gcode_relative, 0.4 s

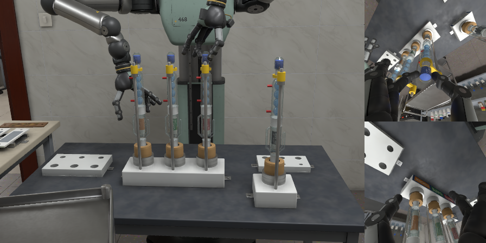R 408 -218 204, 15 20 -97, -68 74 5, 99, tips 0 -59 145, 23 102 129, 0 58 147, -23 102 129. L 526 50 426, 18 -21 -96, 72 70 -2, 23, tips 0 22 145, 23 -78 145, 0 -19 147, -23 -78 145. Base. Camera 1784 99 611, -95 -10 -31, -9 100 -3

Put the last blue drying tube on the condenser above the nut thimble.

T1 G91 G1 X0.0 Y0.0 Z0.0 A0.0 B0.0 C0.0 S99.7
T2 G91 G1 X0.4 Y0.2 Z8.0 A0.0 B0.0 C0.0 S39.6
T2 M100 (thumb) 0.0 8.6 0.1
T2 M100 (index) 0.0 -11.3 -6.1
T2 M100 (middle) 0.0 -8.9 0.3
T2 M100 (ring) 0.0 -10.6 -5.5
